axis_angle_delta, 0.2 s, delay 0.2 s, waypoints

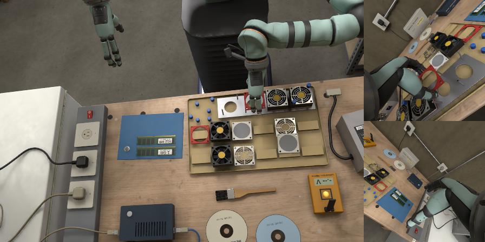R 445 -233 1245, 0 0 -100, 100 0 0, 81, tips 13 -10 103, 18 89 104, 3 90 105. L 473 91 955, 1 0 -100, -100 -5 -1, 57, tips 13 -5 104, 18 -75 105, 3 -75 105. Camera 932 75 1900, -38 -20 -90, -3 98 -20

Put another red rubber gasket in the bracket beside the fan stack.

right position: 0.1 0.1 0.0
left position: -1.3 -0.4 -0.8; rotation: -0.27 -0.39 -0.88 0.6; gripper: 4.1; thumb: 0.1 -1.7 -0.1; index: -0.1 1.1 0.0; middle: 0.0 0.6 0.0
